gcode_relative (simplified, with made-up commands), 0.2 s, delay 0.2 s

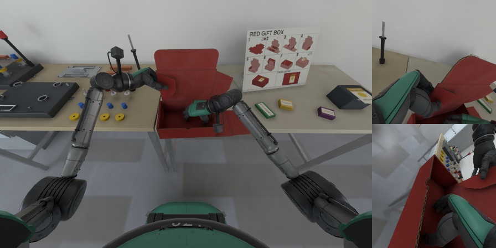R 503 -46 818, 24 -5 -97, 25 97 2, 67, tips 14 5 124, 20 89 125, 4 85 125, -13 85 122, -28 87 109. L 578 84 970, 4 -87 -49, -100 -4 0, 5, tips 14 -25 124, 20 -45 123, 4 -46 125, -12 -51 121, -27 -49 109. Base. Head 0 45. Camera 136 0 1276, 61 0 -80, 0 -100 0

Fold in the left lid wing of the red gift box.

T1 G91 G1 X0.0 Y0.0 Z0.0 A0.0 B0.0 C0.0 S42.2
T1 M100 (thumb) 0.8 17.9 -2.2
T1 M100 (index) -0.2 -6.9 -0.4
T1 M100 (middle) 0.0 -5.8 -1.0
T2 G91 G1 X0.0 Y0.0 Z0.0 A0.0 B0.0 C0.0 S21.3
T2 M100 (thumb) -0.1 5.3 -0.9
T2 M100 (index) 0.0 -10.3 0.0
T2 M100 (middle) -0.1 -10.9 0.0
T2 M100 (ring) 0.0 -10.7 -0.1
T2 M100 (little) -0.9 -10.7 -0.1
